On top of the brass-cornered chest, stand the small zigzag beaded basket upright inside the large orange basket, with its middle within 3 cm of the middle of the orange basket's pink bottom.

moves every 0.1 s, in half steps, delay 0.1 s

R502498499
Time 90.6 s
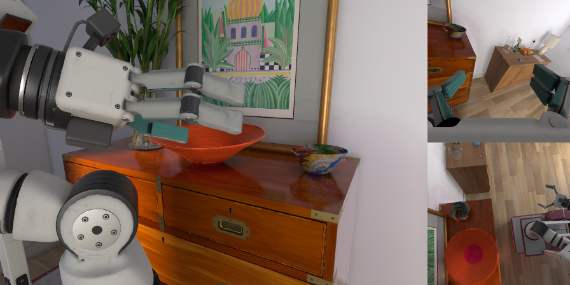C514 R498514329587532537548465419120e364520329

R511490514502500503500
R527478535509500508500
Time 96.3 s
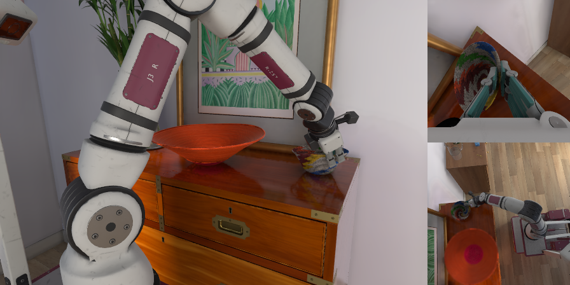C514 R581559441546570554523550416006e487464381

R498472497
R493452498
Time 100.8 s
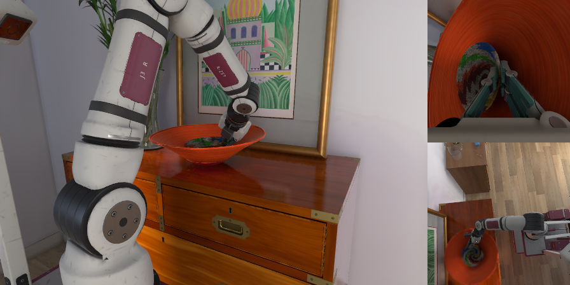C514 R508558483480569570578554469005e474462388

R497502500498498497524
hold
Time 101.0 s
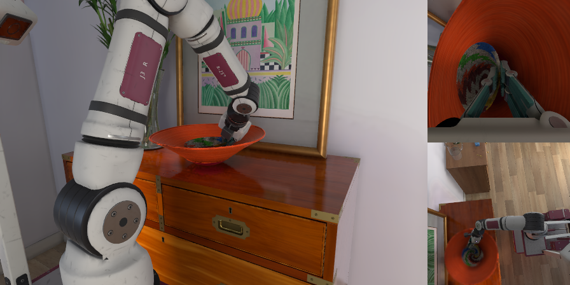C514 R508558483480569570578554469006e474462388

hold
hold
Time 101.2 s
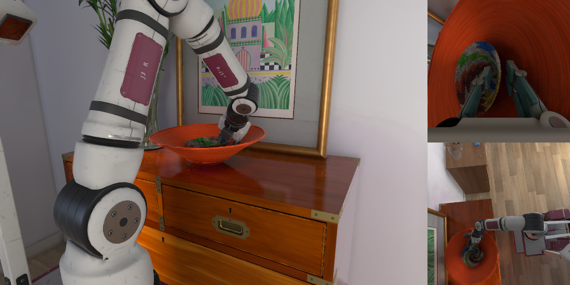C514 R507559483480569569579553469030e474462388

R504486492
R511470481
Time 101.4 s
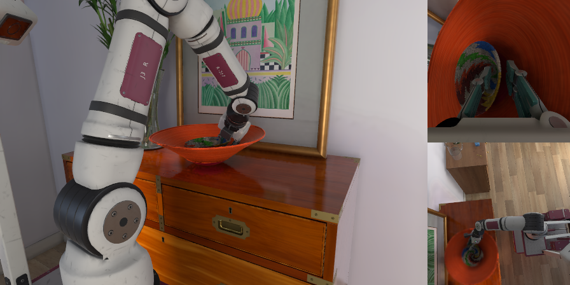C514 R508559483481570569579553469030e474462388

R521448471
R529430463
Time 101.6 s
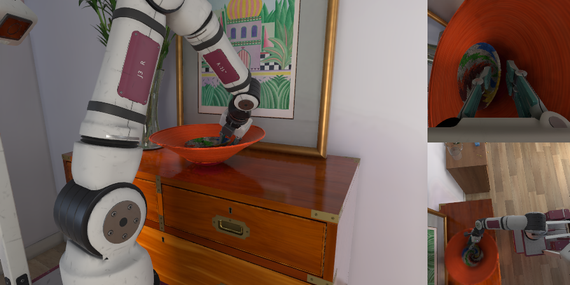C514 R509555481481570569579553469030e473461386

R536416455500500500533
R536408452
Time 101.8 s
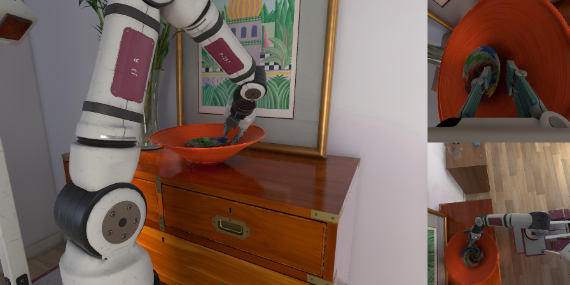C514 R513547476481570569579553469030e471460382

R536404452500500500540
R535406453500500500540
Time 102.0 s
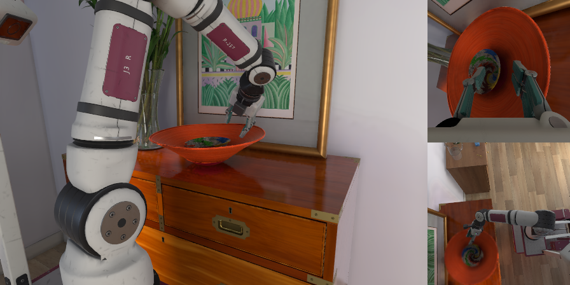C514 R517537471481570569579553469068e469458377

R533412457500500500540
R526426465500500500534
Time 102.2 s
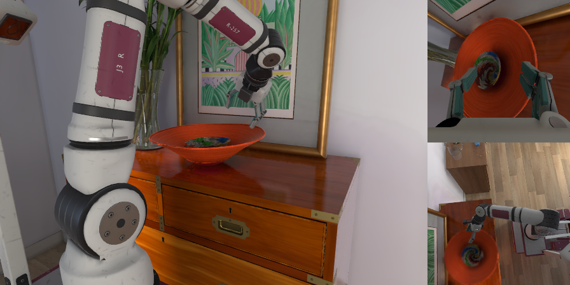C514 R521527466481570569579553468096e466457374

R516450478
R507474490
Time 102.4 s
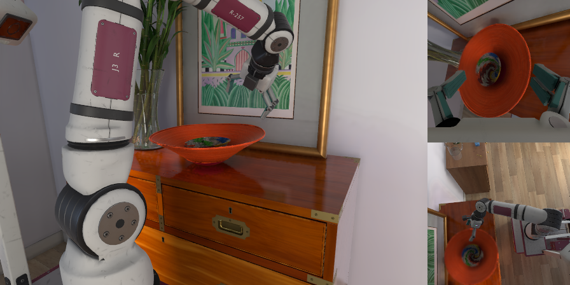C514 R523520463482570569579552468120e465457371

hold
hold
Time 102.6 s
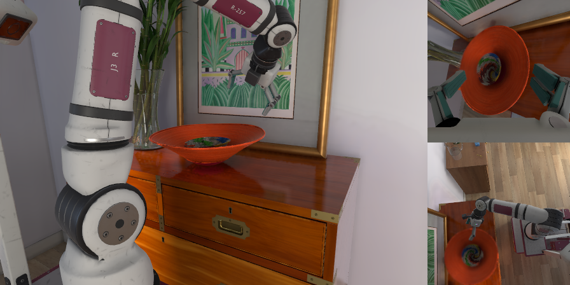C514 R524519462481570569579552468120e465457371

hold
hold
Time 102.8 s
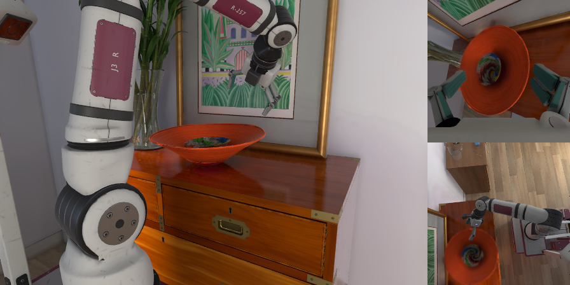C514 R524519462481570569579552468120e465457371

hold
hold
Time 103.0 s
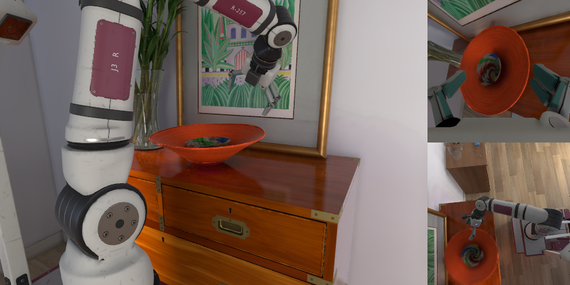C514 R524519462481570569579553468120e465457371

hold
hold
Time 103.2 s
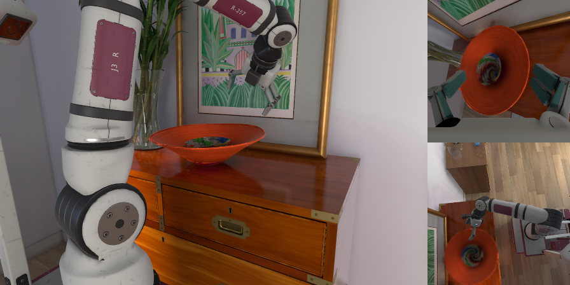C514 R524519462481570569579553468120e465457371

hold
